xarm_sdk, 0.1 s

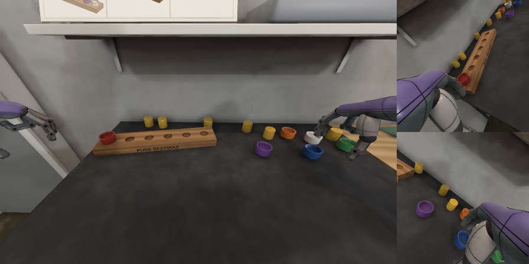R 486 -350 117, 0 0 -100, 100 4 0, 75, tips 15 3 124, 23 92 125, 6 94 125, -10 40 66. L 476 425 122, -1 0 -100, -81 58 1, 67, tips 15 -6 125, 24 -87 125, 6 -88 125, -10 -40 66. Base. Head 0 35. Camera 223 0 334, 82 0 -57, 0 -100 0
right.set_servo_cartesian([485.5, -349.9, 117.2, 179.8, -0.3, 92.1])
right.set_gripper_position(666)
right.move_thumb(14.9, 3.0, 124.4)
right.move_index(23.4, 92.4, 125.1)
right.move_middle(6.1, 93.9, 125.3)
right.move_ring(-10.3, 39.9, 66.1)
left.set_servo_cartesian([476.5, 424.6, 121.5, 179.7, -0.2, -125.4])
left.set_gripper_position(590)
left.move_thumb(15.4, -6.0, 124.7)
left.move_index(23.9, -87.5, 125.2)
left.move_middle(6.4, -87.8, 125.3)
left.move_ring(-9.9, -40.2, 66.2)
base.move(0.0, 0.0, 0.0)
head.move(0.1, 35.0)

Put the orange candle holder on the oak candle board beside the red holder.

right.set_servo_cartesian([528.5, -354.0, 105.3, 179.8, 0.2, 94.1])
right.set_gripper_position(614)
right.move_thumb(14.9, 5.3, 124.4)
right.move_index(24.2, 88.8, 125.1)
right.move_middle(6.1, 88.9, 125.3)
right.move_ring(-10.3, 39.9, 66.0)
left.set_servo_cartesian([476.6, 424.6, 121.4, 179.7, -0.3, -125.4])
left.set_gripper_position(592)
left.move_index(23.9, -87.7, 125.2)
left.move_middle(6.4, -87.3, 125.3)
left.move_ring(-9.9, -39.9, 66.2)
base.move(0.0, -0.2, 0.0)
